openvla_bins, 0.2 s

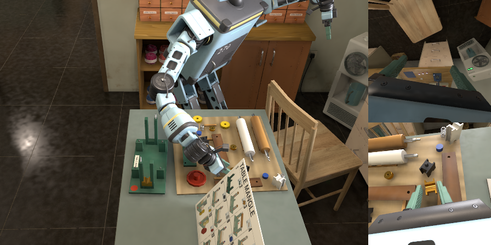R 181 189 1452, 66 41 63, 30 63 -71, 37. L 746 -468 1837, 30 78 54, 31 -62 72, 110. Base. Camera 1128, 4 -76 -65

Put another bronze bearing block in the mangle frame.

128 134 133 128 128 128 86 128 128 128 128 128 128 255 128 128 128
